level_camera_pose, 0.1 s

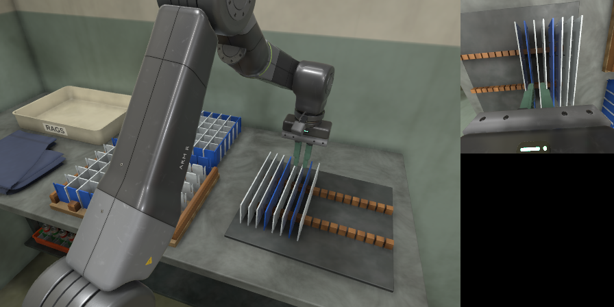R 185 478 663, -1 100 1, -92 -1 39, 12. Base. Camera 630, 0 56 83, 100 0 0
R546619416499600501408499539012 B500500500

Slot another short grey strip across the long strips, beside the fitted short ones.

R555619416500600501408499539012
